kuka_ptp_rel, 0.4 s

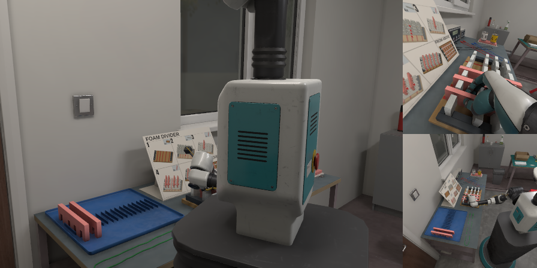R joints -3 34 98 -15 -90 123, 385 -548 75, 41 -23 -88, -37 -93 7, 9, tips 15 36 124, 20 60 125, 4 59 125, -10 40 67, -21 39 59. Torso joints 408. Base. Camera -183 640 568, 44 -88 -19, -89 -45 1

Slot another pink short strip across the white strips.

PTP_REL {A1 -0.07, A2 -0.04, A3 -0.01, A4 -0.04, A5 0.06, A6 0.05}
GRIP(29.3)
SET_thumb({thumb_x -2.5, thumb_y -21.6, thumb_z 1.1})
SET_index({index_x -0.3, index_y 10.8, index_z 1.0})
SET_middle({middle_x 0.5, middle_y 11.8, middle_z -0.5})
